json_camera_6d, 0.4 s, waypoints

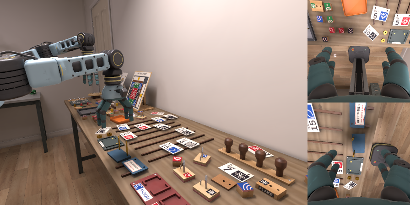R -142 65 681, 3 98 22, -79 16 -59, 95, tips 19 -55 131, 19 56 132, -19 56 132, -19 -56 132. L -342 -111 987, 3 98 22, 53 17 -83, 112, tips 19 66 131, 19 -66 131, -19 -66 131, -19 66 131. Base. Camera 357, -4 -98 -22
{"right": {"position": [-0.142, 0.065, 0.681], "rotation": [0.614, 0.151, -0.775, -0.789, 0.158, -0.594], "gripper": 0.095, "thumb": [0.019, -0.055, 0.131], "index": [0.019, 0.056, 0.132], "middle": [-0.019, 0.056, 0.132], "ring": [-0.019, -0.056, 0.132]}, "left": {"position": [-0.342, -0.111, 0.987], "rotation": [0.846, -0.144, 0.513, 0.532, 0.168, -0.830], "gripper": 0.112, "thumb": [0.019, 0.066, 0.131], "index": [0.019, -0.066, 0.131], "middle": [-0.019, -0.066, 0.131], "ring": [-0.019, 0.066, 0.131]}, "base": [0.000, 0.000, 0.000]}

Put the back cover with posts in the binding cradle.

{"right": {"position": [-0.140, 0.116, 0.692], "rotation": [0.614, 0.151, -0.775, -0.789, 0.161, -0.593], "gripper": 0.072, "thumb": [0.019, -0.042, 0.131], "index": [0.019, 0.041, 0.131], "middle": [-0.019, 0.041, 0.131], "ring": [-0.019, -0.041, 0.131]}, "left": {"position": [-0.342, -0.111, 0.987], "rotation": [0.846, -0.144, 0.513, 0.532, 0.168, -0.830], "gripper": 0.112, "thumb": [0.019, 0.066, 0.131], "index": [0.019, -0.066, 0.131], "middle": [-0.019, -0.066, 0.131], "ring": [-0.019, 0.066, 0.131]}, "base": [0.000, 0.000, 0.000]}
